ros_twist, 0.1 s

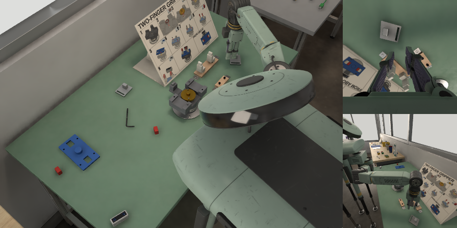R 595 -489 90, 0 1 -100, -87 49 0, 28. Base. Camera -106 454 1173, 45 -39 -80, -65 -76 0

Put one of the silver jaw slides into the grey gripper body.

twist: {linear: {x: 0.028, y: -0.168, z: -0.086}, angular: {x: 0.01, y: 0.00, z: -0.61}}
gripper: {position: 0.028}
cmd_vel: {linear: {x: 0.000, y: 0.000}, angular: {z: 0.00}}
